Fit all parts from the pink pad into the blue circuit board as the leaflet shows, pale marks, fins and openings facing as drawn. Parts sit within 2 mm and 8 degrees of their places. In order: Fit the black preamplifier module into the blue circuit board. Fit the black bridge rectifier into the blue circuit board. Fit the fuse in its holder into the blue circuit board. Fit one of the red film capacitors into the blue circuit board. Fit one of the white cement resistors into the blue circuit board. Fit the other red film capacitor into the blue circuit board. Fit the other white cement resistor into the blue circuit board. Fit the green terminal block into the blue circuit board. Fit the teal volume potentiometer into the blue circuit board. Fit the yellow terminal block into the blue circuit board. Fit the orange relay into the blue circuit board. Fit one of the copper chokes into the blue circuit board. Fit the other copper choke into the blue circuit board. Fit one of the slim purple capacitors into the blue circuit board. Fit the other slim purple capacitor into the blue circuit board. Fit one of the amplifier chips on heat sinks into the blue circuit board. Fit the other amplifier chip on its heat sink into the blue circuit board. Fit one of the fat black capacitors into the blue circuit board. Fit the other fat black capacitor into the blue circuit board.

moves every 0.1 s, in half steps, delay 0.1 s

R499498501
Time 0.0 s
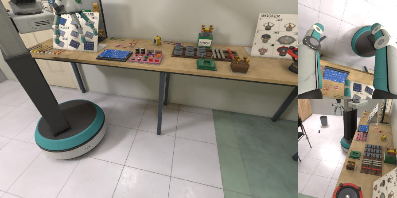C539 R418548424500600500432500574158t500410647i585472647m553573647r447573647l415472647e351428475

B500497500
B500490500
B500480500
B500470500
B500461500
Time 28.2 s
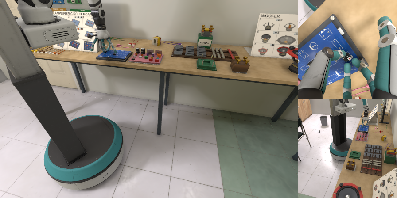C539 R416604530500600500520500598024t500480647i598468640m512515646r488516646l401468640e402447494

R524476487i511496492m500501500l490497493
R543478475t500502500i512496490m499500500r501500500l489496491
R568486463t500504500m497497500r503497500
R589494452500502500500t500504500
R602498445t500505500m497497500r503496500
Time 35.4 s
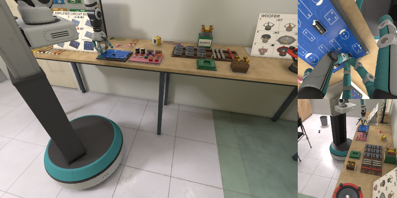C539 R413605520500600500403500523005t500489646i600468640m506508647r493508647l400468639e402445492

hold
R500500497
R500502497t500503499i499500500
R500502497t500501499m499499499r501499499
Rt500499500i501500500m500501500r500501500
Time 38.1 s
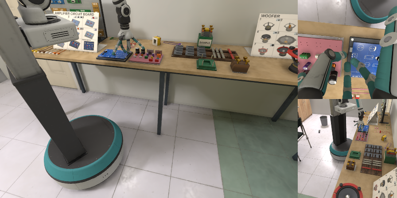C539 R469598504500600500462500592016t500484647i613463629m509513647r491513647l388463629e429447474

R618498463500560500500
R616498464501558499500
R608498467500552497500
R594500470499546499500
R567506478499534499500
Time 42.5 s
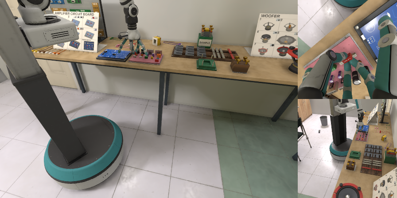C539 R468598506501600500523500597010t500487646i599468640m508510646r493511647l402468640e428447475

R389500536
R405502531
R429508523
R455514513
R477518503
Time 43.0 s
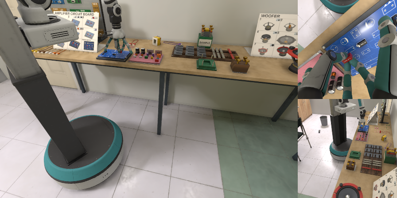C539 R446600513500600500523500597010t500487646i599468640m508510646r493511647l402468640e418444482

R494514500
hold
Rt500505498i499500501m499496499r501496498
hold
hold
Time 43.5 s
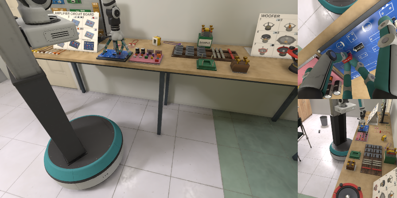C539 R445602514500600500523500597010t500487647i598468641m508510647r492510647l402468640e419446483

R500500497
hold
R500500497
R500502497500502500500
R500504497
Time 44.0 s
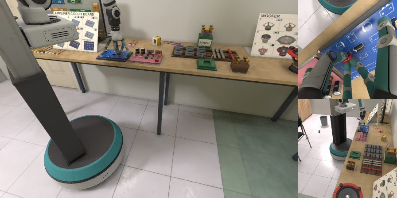C539 R445603513500600500523500597010t500487647i598468641m508510647r492510647l402468640e419446483

R501504499
R501504499
R500504497
hold
hold
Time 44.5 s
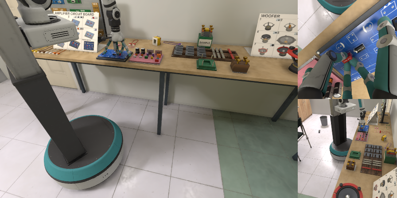C539 R445604513500600500524500597010t500487647i598468641m508510647r492510647l402468640e420447484

hold
hold
hold
R501498496
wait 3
R500500497t500502499m500498499r500498499
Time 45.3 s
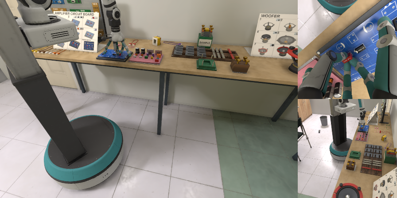C539 R445604513500600500523500597010t500487647i598468641m508510647r492510647l402468640e420447484

R500502497t500500499m500499500r501500500
Rt500499500m500501500r500501500
Rm501501500r499501500
R500500497t500499500m501501500
Rt500499500m501501500r498501500
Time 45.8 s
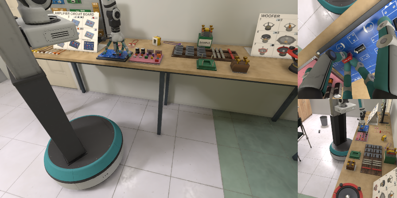C539 R445604513500600500524500597013t500485647i598468641m508511647r492512647l402468640e420447484

Rt500498500m502502500r498502500
hold
Ri506498496r500501500l494498496
Ri510497492l490497493
R500492497i511496492l489497492
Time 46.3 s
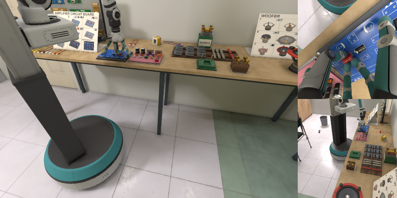C539 R445604513500600500524500597017t500484647i602467638m510513647r491513647l398467638e420447484

R501486499i509497492m500500499l491497493
R504480498i506498495l494498495
R511476497i504499496l496499496
R534478493
R561484491t500501499
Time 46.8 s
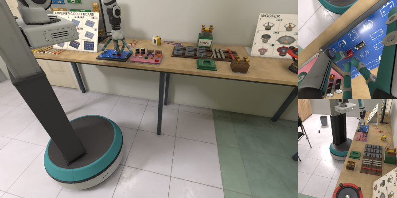C539 R450599513500600500523500597017t500484647i612464630m510513646r491513647l388464630e420445481

R590492489500498500500t500501500m499499500r500499500
R607498486
R596506486
R573512489
R542516493
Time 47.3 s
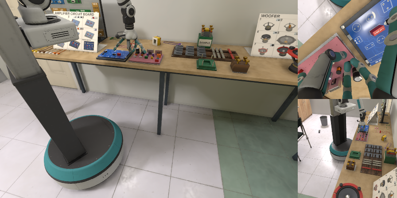C539 R474601510499600500523500597015t500484647i612464629m509512646r491512647l388464629e431451477

R517518497
R503512497
hold
hold
hold
R499508499
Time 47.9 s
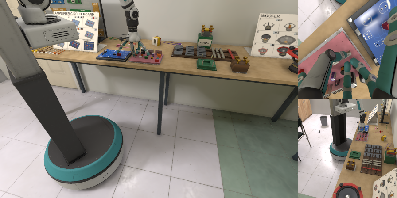C539 R475603510500600500523500597015t500484647i612464629m509512646r491512647l388464629e433453478

R499518499
R499520499
R500514497t500502500m499499500r501499500
R500508497t500506500m497496500r503496500
R500504497
